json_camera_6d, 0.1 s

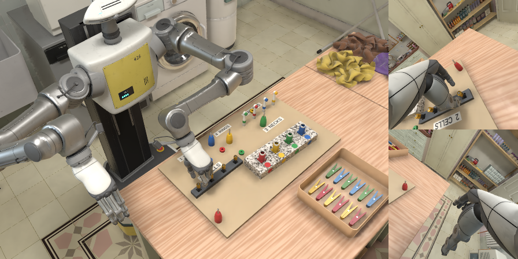R -228 195 968, 6 68 73, 64 53 -55, 104, tips 9 -10 133, 25 112 135, 7 113 135, -11 113 131. L 14 170 1192, 6 68 73, -70 -49 51, 20, tips 14 -25 134, 16 -76 135, 7 -47 80, -11 -43 71. Base. Camera 1076, -6 -68 -73
{"right": {"position": [-0.228, 0.195, 0.968], "rotation": [0.763, -0.506, 0.402, 0.643, 0.534, -0.549], "gripper": 0.104, "thumb": [0.009, -0.010, 0.133], "index": [0.025, 0.112, 0.135], "middle": [0.007, 0.113, 0.135], "ring": [-0.011, 0.113, 0.131]}, "left": {"position": [0.014, 0.170, 1.192], "rotation": [-0.709, 0.544, -0.449, -0.703, -0.492, 0.514], "gripper": 0.020, "thumb": [0.014, -0.025, 0.134], "index": [0.016, -0.076, 0.135], "middle": [0.007, -0.047, 0.080], "ring": [-0.011, -0.043, 0.071]}, "base": [0.000, 0.000, 0.000]}

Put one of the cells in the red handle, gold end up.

{"right": {"position": [-0.228, 0.195, 0.968], "rotation": [0.763, -0.506, 0.402, 0.643, 0.534, -0.548], "gripper": 0.104, "thumb": [0.009, -0.010, 0.133], "index": [0.025, 0.112, 0.135], "middle": [0.007, 0.113, 0.135], "ring": [-0.011, 0.113, 0.131]}, "left": {"position": [0.013, 0.174, 1.194], "rotation": [-0.709, 0.544, -0.449, -0.703, -0.492, 0.514], "gripper": 0.019, "thumb": [0.014, -0.025, 0.134], "index": [0.016, -0.075, 0.135], "middle": [0.007, -0.047, 0.080], "ring": [-0.011, -0.043, 0.071]}, "base": [0.000, 0.000, 0.001]}
